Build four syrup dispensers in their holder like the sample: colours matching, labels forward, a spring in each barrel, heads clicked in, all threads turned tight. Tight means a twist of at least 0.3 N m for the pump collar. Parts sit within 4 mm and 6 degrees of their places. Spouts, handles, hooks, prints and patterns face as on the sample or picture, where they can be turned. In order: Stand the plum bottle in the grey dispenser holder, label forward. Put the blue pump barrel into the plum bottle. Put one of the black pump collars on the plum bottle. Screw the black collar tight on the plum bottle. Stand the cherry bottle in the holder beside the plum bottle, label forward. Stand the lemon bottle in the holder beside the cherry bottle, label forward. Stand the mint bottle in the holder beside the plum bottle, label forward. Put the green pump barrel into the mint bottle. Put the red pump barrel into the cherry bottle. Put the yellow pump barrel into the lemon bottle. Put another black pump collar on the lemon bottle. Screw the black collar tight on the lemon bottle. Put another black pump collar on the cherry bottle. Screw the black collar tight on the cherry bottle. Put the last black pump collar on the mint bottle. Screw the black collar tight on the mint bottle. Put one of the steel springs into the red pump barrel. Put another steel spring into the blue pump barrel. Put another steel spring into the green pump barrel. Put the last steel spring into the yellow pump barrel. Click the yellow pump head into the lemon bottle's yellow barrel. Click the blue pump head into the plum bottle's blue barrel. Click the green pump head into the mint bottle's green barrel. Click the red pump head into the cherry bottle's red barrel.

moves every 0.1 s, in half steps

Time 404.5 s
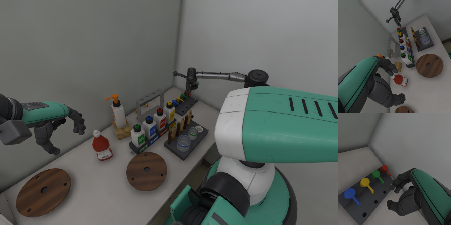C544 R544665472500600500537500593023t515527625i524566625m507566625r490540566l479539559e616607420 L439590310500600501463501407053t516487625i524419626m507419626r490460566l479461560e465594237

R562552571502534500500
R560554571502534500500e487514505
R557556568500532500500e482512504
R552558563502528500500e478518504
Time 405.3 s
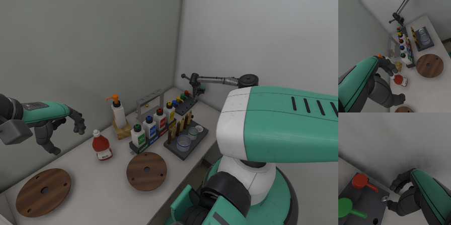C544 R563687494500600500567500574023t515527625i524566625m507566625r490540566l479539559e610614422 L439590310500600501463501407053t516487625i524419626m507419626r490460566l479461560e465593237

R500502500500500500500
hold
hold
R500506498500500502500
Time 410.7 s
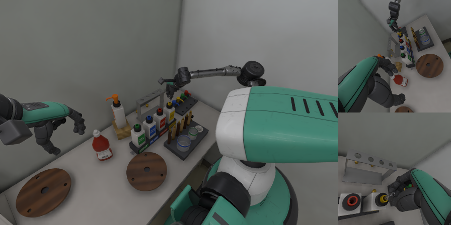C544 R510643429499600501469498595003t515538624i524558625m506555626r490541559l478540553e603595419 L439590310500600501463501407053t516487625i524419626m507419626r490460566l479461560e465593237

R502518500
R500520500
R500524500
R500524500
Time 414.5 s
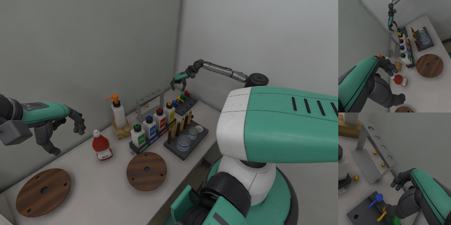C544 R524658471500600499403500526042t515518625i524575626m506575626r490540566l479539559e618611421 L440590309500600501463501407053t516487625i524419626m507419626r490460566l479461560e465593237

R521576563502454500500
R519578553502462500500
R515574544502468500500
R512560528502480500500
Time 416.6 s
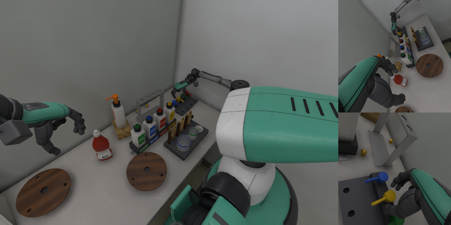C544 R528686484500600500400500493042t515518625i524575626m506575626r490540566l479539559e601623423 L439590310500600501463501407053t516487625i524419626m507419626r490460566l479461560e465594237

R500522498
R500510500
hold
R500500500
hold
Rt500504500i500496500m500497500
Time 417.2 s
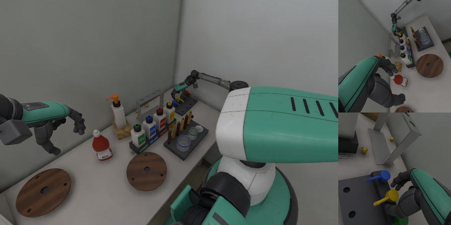C544 R528688484500600500400500494042t515518625i524575626m506575626r490540566l479539559e601624423 L439590310500600501463501407053t516487625i524419626m507419626r490460566l479461560e465593237

Rt500506500i500494500m500495500
Rt500506500i500494500m500495500
Rt500506500i500494500m500495500
Rt500506500i500494500m500495500
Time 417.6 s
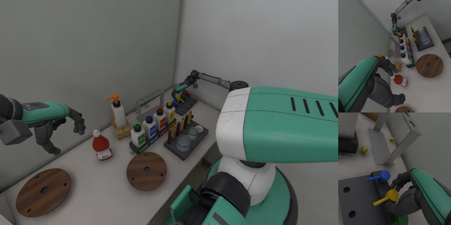C544 R528688484500600500400500494029t515524625i524568626m506569626r490540566l479539559e601624423 L439590310500600501463501407053t516487625i524419626m507419626r490460566l479461560e465593237

Rt500505500i500494500m500495500
Rt500501500i500498500m500494500
Rm500497499
Rt500507498i499496499
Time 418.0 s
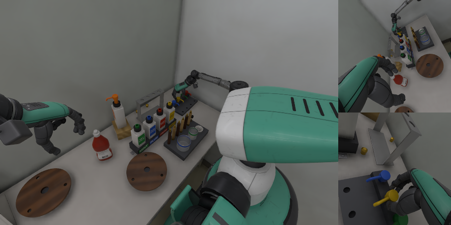C544 R528688484500600500400500494025t515525625i524565626m506565626r490540566l479539559e601624423 L439590309500600501463501407053t516487625i524419626m507419626r490460566l479461560e465593237

Rt501513497i499494498m500498498r500500497l500500498
R500498500
R500484500t501510498m500496499r500500497l501500497
R500470500r500500497
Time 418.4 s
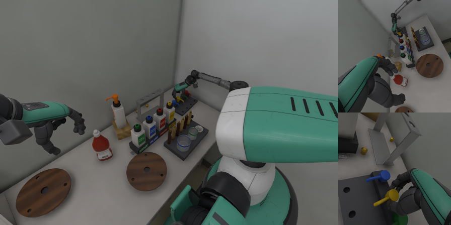C544 R528687484500600500400500494023t515527625i524565626m506566625r490540563l479539557e601624423 L439590310500600501463501407053t516487625i524419626m507419626r490460566l479461560e465594237

R502460500l501501498
R500452498t501511497r500500497l500500498
R499436494l500500498
R498422488i499493498m500496498r500501497l500500498e516464501
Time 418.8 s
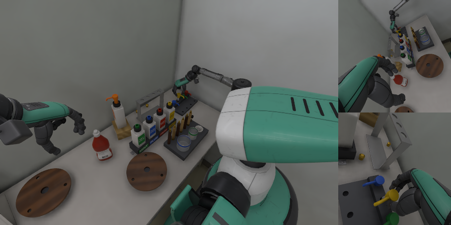C544 R528677484500600501400500494023t515527625i524565626m506565626r490540560l479540554e603620423 L439590310500600501463501407053t516487625i524419626m507419626r490460566l479461560e465593237

R492414469l500501498e528460498
R483412448498502500500r500501498l500501498e540462494
R478420431t501512497r500501498e542470493
R476428423500502500500t501513497m500495498l500501499e541474491
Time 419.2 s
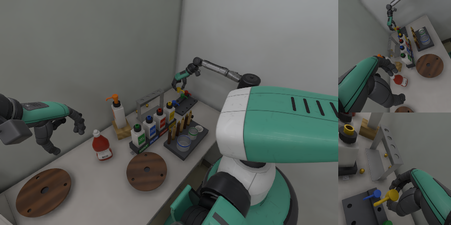C544 R525659474499600500400499495022t515527624i524565626m506565625r490541557l478541552e611612422 L439590310500600501463501407053t516487625i524419626m507419626r490460566l479461560e465593237

R473434418500502500500r500501499l500501499e531478494
R472436416498504500500r499501499e527476492
R472438414t502513497r499502499
R472438414500502500500
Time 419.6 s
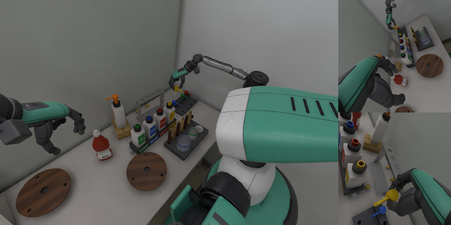C544 R519645456499600500400499497022t515527625i524565626m506565625r490542556l478542551e617607420 L439590310500600501463501407053t516487625i524419626m507419626r490460566l479461560e465593237

R470438412500502500500
R470440412498504500500
R472458412
R473478418500502500500e493482497
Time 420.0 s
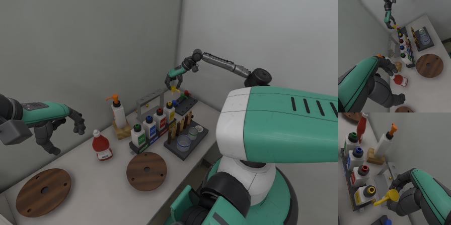C544 R513634438499600501400499499022t515527625i524565626m506565625r490543556l478542551e616603420 L439590309500600501463501407053t516487625i524419626m507419626r490460566l479461560e465593237

R482502442500502500500e498490498
R492520469e500500500
R498520488e502502500
hold
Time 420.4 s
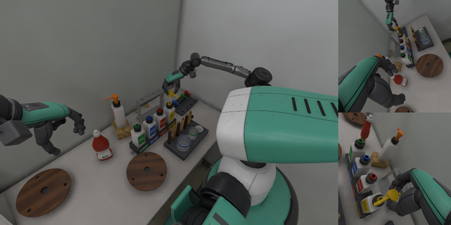C544 R510636429499600501400499500022t515527625i524565626m506565625r490543556l478542551e616602419 L439590309500600501463501407053t516487625i524419626m507419626r490460566l479461560e465594237

hold
hold
R500504500498504500500
R498510500496508499500
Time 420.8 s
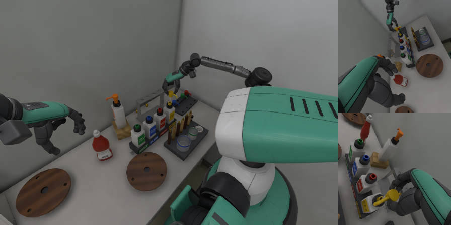C544 R510636429499600500400499501022t515527625i524565626m506565625r490543556l478542551e616602419 L439590309500600501463501407053t516487625i524419626m507419626r490460566l479461560e465594237

R498516502496508499500
R498516502498508498500
R500514500
R500512500
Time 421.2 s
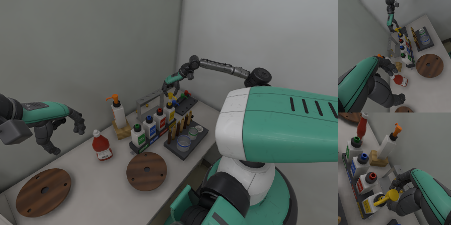C544 R510640430500600498400500506022t515527625i524565626m506565625r490543556l478542551e616603420 L439590310500600501463501407053t516487625i524419626m507419626r490460566l479461560e465594237

R500514500
R500514500
R500516500
R500516500
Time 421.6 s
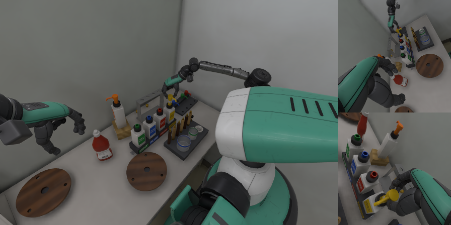C544 R509643430500600498400500506022t515527625i524565626m506565625r490543556l478542551e616604420 L439590310500600501463501407053t516487625i524419626m507419626r490460566l479461560e465594237

R502510500
R502508500500500500500
hold
hold
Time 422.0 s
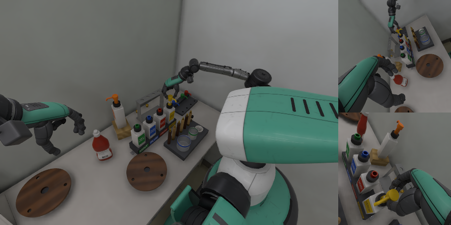C544 R509643430499600498400499506022t515527625i524565625m506565625r490543556l478542551e617604420 L440590309500600501463501407053t516487625i524419626m507419626r490460566l479461560e465594237

R500512500t503521494i498488497m499492498r500499501l501500501
R500518500t504532487i497483494m499487495
R502522500t504535486i497482494m499486495
R500524502i497481493m500486494r500501500
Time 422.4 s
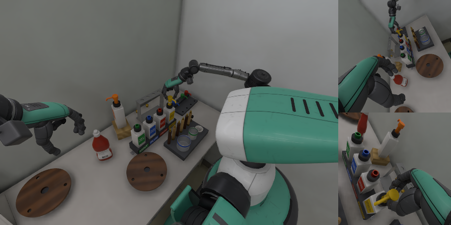C544 R509645430499600498400499506020t515529624i524564626m505564625r490542557l478542552e617605420 L440590309500600501463501407053t516487625i524419626m507419626r490460566l479461560e465594237

R500526502r500501499l500500499
R502530502
R500536502
R500542502497500496500
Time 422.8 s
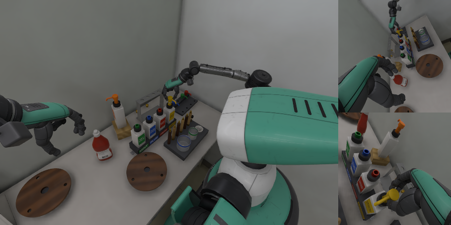C544 R509646429498600499400498507020t515528624i525564625m506564624r490543556l478542551e617606420 L440590309500600501463501407053t516487625i524419626m507419626r490460566l479461560e465594237

R501546504
R500534502
hold
hold
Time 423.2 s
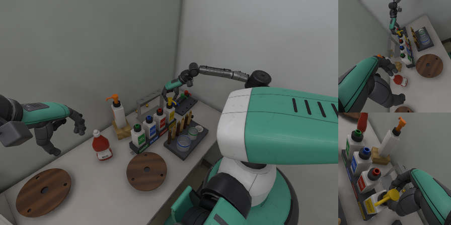C544 R509648430498600498400498507020t514528624i525564625m506564624r490543556l478542551e617606420 L440590309500600501463501407053t516487625i524419626m507419626r490460566l479461560e465594237

hold
R500518502t503526491i497487496m500489496
R500504500500500498500t501509498i499496499m500496499
R500490500500500500500t500499500i500501500m500501500e502492498
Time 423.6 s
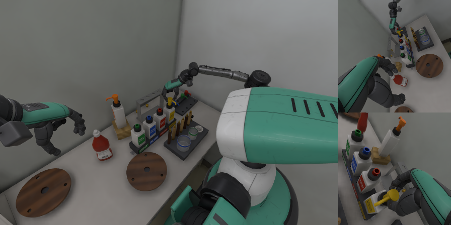C544 R509648430499600498400499507021t514528624i524564625m506564624r490543556l478542551e617606420 L440590309500600501463501407053t516487625i524419626m507419626r490460566l479461560e465594237

R500472502t500499500e502488498
R502446512500494502500t500499500i500502500m500502500e497482496
R507434525500488500500t500499500i500502500m500502500
R513456554500478500500t500495500i500506500m500506500r500499502l500499501
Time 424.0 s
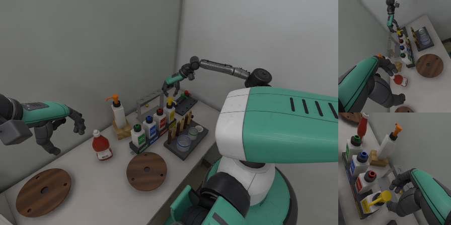C544 R510639432499600498400499503025t514526625i525566625m506567625r490543556l478542551e616603420 L440590309500600501463501407053t516487625i524419626m507419626r490460566l479461560e465594237

R517488584502470500500t500492500i500509500m500509500r500497503l501497503
R522524596502466500500i499507500r500499505l500499504
R521544594502466500500t501496500i499504500m500504501r500499503l500499503
R523554589502466500500t501499500r500500502l500501504
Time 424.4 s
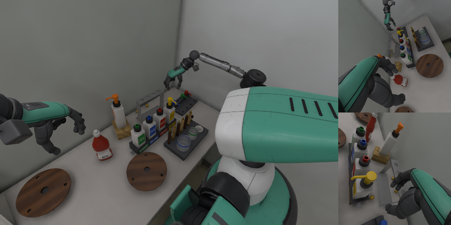C544 R514641451499600499402499480041t514518625i524575625m506575625r490541560l478540555e611607421 L439590310500600501463501407053t516487625i524419626m507419626r490460566l479461560e465594237

R520558586502466500500r500500502l501499504e444518505
R519564582502470500500r500500502l501499504
R517570574504472499500r500500502
R514586556504478499500r500500502
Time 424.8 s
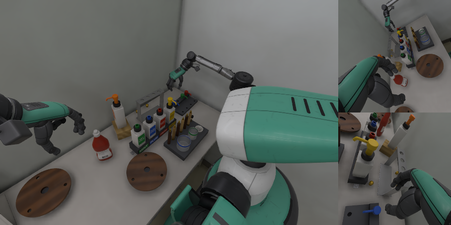C544 R519655468500600499409500458042t515518625i524575625m506575626r490541563l479539559e597612423 L439590309500600501463501407053t516487625i524419626m507419626r490460566l479461560e465593237

R510594539502486500500r500500502
R506596519r500500502
R503588505
R502568502
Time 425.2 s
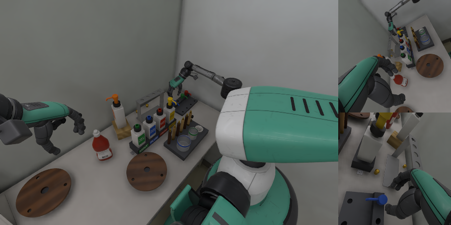C544 R520675473500600499412500452042t515518625i524575625m506575626r490541565l479539559e589621422 L439590310500600501463501407053t516487625i524419626m507419626r490460566l479461560e465593237

R500546502
R500522500e498504498
Re502496500
R500498500
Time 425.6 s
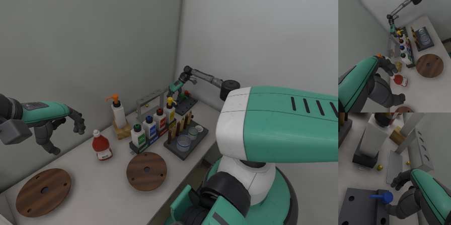C544 R520681473500600500412500453042t515518625i524575625m506575626r490541565l479539559e588623422 L439590310500600501463501407053t516487625i524419626m507419626r490460566l479461560e465593237

hold
hold
R500506500500500502500
R500514500
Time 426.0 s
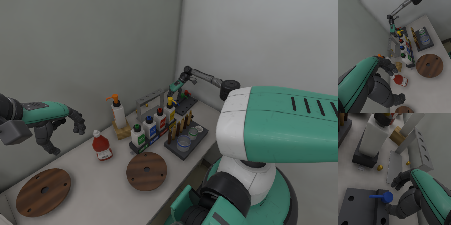C544 R520681473500600500412500453042t515518625i524575625m506575626r490541565l479539559e588623422 L439590310500600501463501407053t516487625i524419626m507419626r490460566l479461560e465593237

R500524500
R500528500500498500500
R500526500
R500518498
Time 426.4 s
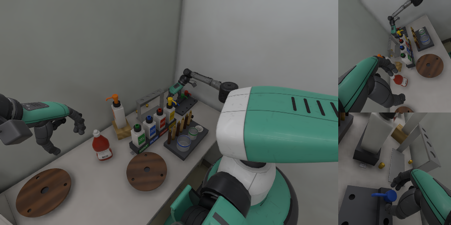C544 R520687473499600500412500452042t515518625i524575625m506575626r490541565l479539559e586626421 L439590310500600501463501407053t516487625i524419626m507419626r490460566l479461560e465593237

R502510500
hold
hold
hold
Rt500506500i500495500m500495500
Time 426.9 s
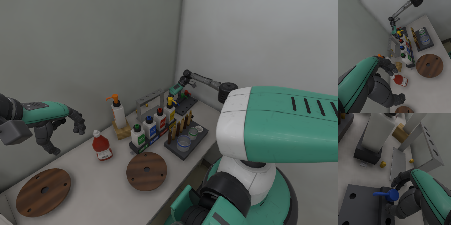C544 R520688473500600500412500452042t515518625i524575625m506575626r490541565l479539559e586627421 L439590310500600501463501407053t516487625i524419626m507419626r490460566l479461560e465593237

hold
Rt500505500i500495500m500494500
Rt500505500i500495500m500494500
Rt500504500i500495500m500494500
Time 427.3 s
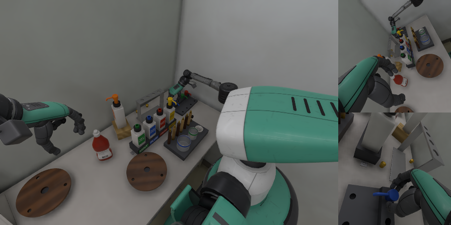C544 R520688473500600500412500452029t515525625i524569626m506568626r490541565l479539559e586627421 L439590310500600501463501407053t516487625i524419626m507419626r490460566l479461560e465593237

Rt500505500i500495500m500494500
Rt500501500i500494500m500499500
Rt500503499i500499499m500498499
Rt500508498i499498499m500497498r500500499l500501499
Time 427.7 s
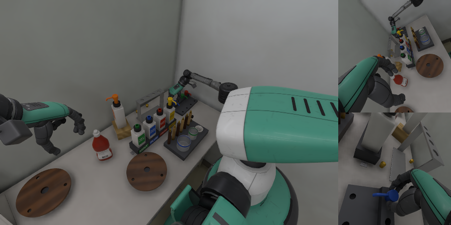C544 R520688473499600500412500452025t515525625i524565626m506565626r490541565l479539559e586627421 L439590309500600501463501407053t516487625i524419626m507419626r490460566l479461560e465593237

Rt501513497i499497499m500495498r500500497l501500497
R500492500t501510498m500496499l501500497
R500478500i499495499r500500497l501501497
R500466500m500495498r500500497l501500497
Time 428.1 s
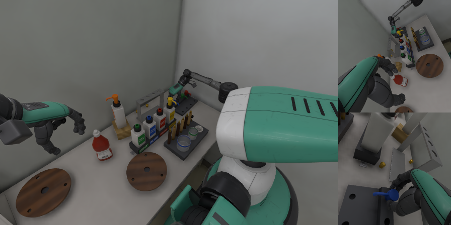C544 R520686473500600500412500452023t515527624i524566626m506566626r490541562l479539556e587626421 L439590310500600501463501407053t516487625i524419626m507419626r490460566l479461560e465593237

R500458498l500500498
R500448498t500509498r500500497l500500498
R500434500l500500498
R500418498r500501497l500501498e513460501
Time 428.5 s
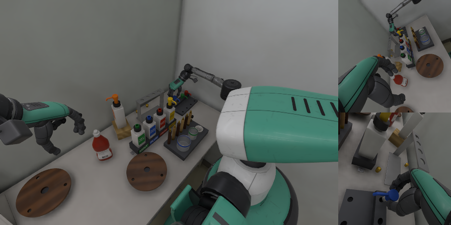C544 R520675473499600500412500452023t515527625i523565626m506565625r490541559l479540553e589621422 L439590310500600501463501407053t516487625i524419626m507419626r490460566l479461560e465593237

R499404496l500501498e510452500
R495400485
R488402472500502500500t500510497m500495498r499501499l500501499
R479408455
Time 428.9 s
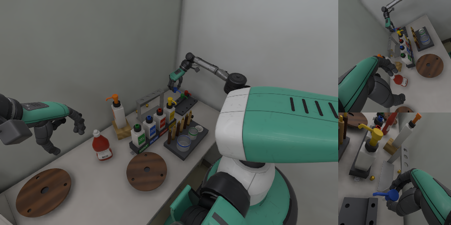C544 R519655470499600501412500452023t515527624i523565626m506565625r490542557l478541551e593612422 L439590310500600501463501407053t516487625i524419626m507419626r490460566l479461560e465594237

R472416443r500501499l500501499
R468424435i500494498m500494498r500501499
R465428432498502500500e513468495
R465430430t501511497e509464494
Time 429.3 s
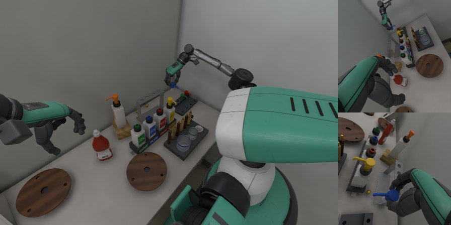C544 R512638457499600501412500453023t515527624i524565625m506565625r490543556l478542551e597605422 L439590310500600501463501407053t516487625i524419626m507419626r490460566l479461560e465594237

R465430430500502500500t501512497
R464438424500502500500
R460454416
R455474411498502500500e493484495
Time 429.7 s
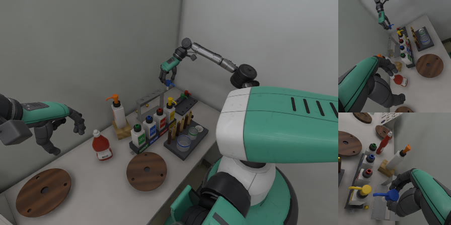C544 R504626441500600501411500454022t515527624i524565625m507565625r490543556l478542551e596600420 L439590309500600501463501407053t516487625i524419626m507419626r490460566l479461560e465593237

R453490410e493482493
R455504409500502502500
R454518407500504500500
R454520407
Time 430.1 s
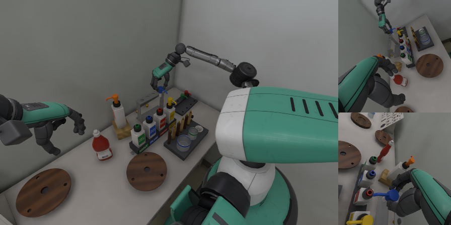C544 R494626421499600501410500456022t515527624i524565625m507565625r490543556l478542551e594597419 L439590309500600501463501407053t516487625i524419626m507419626r490460566l479461560e465594237

R455524409498502500500e472490494
R456524413e472488492
R458524417500502502500
R468528435t502512497
